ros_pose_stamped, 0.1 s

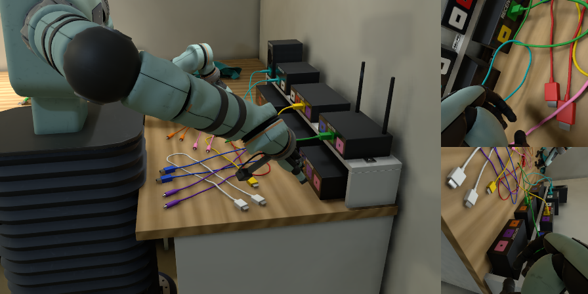R 504 -340 119, 61 -11 -79, 18 98 0, 8, tips 15 24 90, 15 54 91, 5 36 62. L 423 256 54, -14 30 -94, -96 17 20, 8, tips 15 -25 90, 15 -54 91, 6 -37 62. Base. Camera 233 -1032 531, 13 90 -43, 99 -15 -2
right_pose: {position: {x: 0.5041, y: -0.3397, z: 0.1192}, orientation: {x: 0.084, y: 0.942, z: -0.029, w: 0.324}}
right_gripper: {position: 0.0081}
right_thumb: {thumb_x: 0.0146, thumb_y: 0.0245, thumb_z: 0.0901}
right_index: {index_x: 0.0146, index_y: 0.0540, index_z: 0.0915}
right_middle: {middle_x: 0.0053, middle_y: 0.0363, middle_z: 0.0621}
left_pose: {position: {x: 0.4229, y: 0.2556, z: 0.0543}, orientation: {x: -0.622, y: 0.765, z: 0.163, w: 0.038}}
left_gripper: {position: 0.0075}
left_thumb: {thumb_x: 0.0148, thumb_y: -0.0253, thumb_z: 0.0904}
left_index: {index_x: 0.0149, index_y: -0.0538, index_z: 0.0913}
left_middle: {middle_x: 0.0055, middle_y: -0.0370, middle_z: 0.0623}
base: {forward: 0.0000, left: 0.0000, turn_left: 0.000}

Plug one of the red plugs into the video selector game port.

right_pose: {position: {x: 0.5042, y: -0.3398, z: 0.1192}, orientation: {x: 0.084, y: 0.942, z: -0.029, w: 0.324}}
right_thumb: {thumb_x: 0.0140, thumb_y: 0.0239, thumb_z: 0.0901}
right_index: {index_x: 0.0145, index_y: 0.0537, index_z: 0.0914}
right_middle: {middle_x: 0.0053, middle_y: 0.0364, middle_z: 0.0622}
left_pose: {position: {x: 0.4276, y: 0.2258, z: 0.0550}, orientation: {x: -0.732, y: 0.660, z: 0.163, w: 0.048}}
left_gripper: {position: 0.0077}
left_thumb: {thumb_x: 0.0147, thumb_y: -0.0254, thumb_z: 0.0904}
left_index: {index_x: 0.0149, index_y: -0.0536, index_z: 0.0912}
left_middle: {middle_x: 0.0055, middle_y: -0.0370, middle_z: 0.0624}
